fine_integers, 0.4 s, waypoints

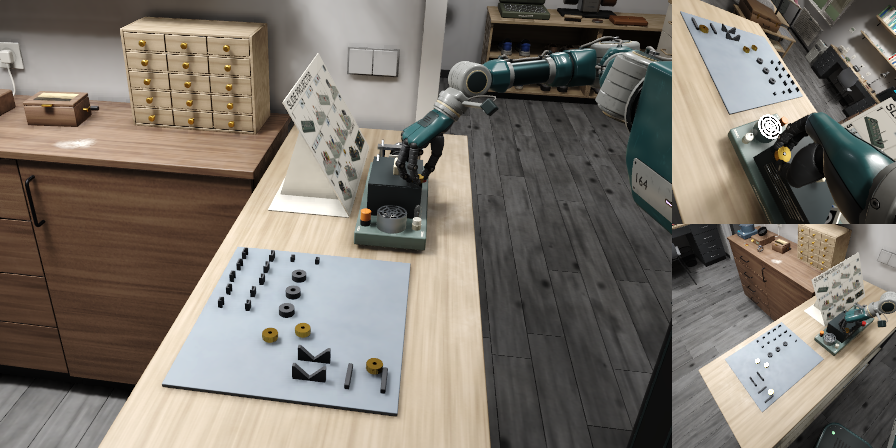R 341 -406 133, 1 2 -100, 95 30 2, 14, tips 11 35 123, 26 60 125, 5 68 126, -10 43 56, -22 42 51. Base. Camera 673 780 695, -11 -87 -49, -99 12 2
34130,-40620,13278,18567,25316,324,1431,1062,3458,12273,2581,6025,12536,471,6753,12599,-993,4333,5560,-2198,4208,5050,0,0,0

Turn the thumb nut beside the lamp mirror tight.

34083,-41171,13114,21348,22928,267,71,2059,5748,11374,2110,4594,11981,570,4631,11695,-981,4366,5530,-2147,4166,5094,4,0,1
